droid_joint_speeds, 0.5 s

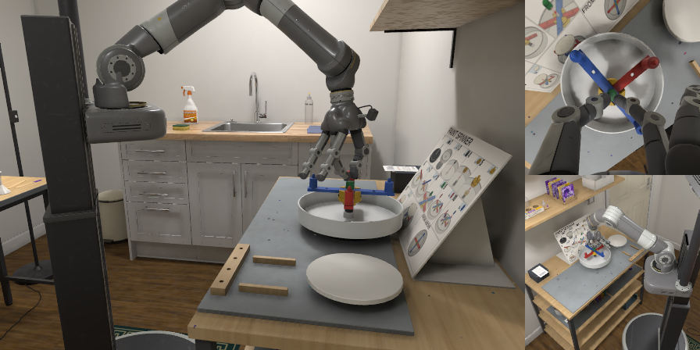R joints -3 51 -45 95 27 50 98, 588 -340 166, 5 -17 -98, -98 -21 -2, 4, tips 0 -15 176, 30 121 161, 0 12 178, -30 124 157. Torso joints 894. Base. Camera 33 -1181 416, 34 91 -25, 93 -36 -2

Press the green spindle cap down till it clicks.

[0.01, 0.01, 0.01, 0.00, 0.01, -0.01, 0.00, 1.00, 0.000, 0.022, -0.007, 0.000, -0.014, 0.014, 0.000, -0.034, -0.013, 0.000, -0.015, 0.013, 0.000, 0.000, 0.000, 0.000]
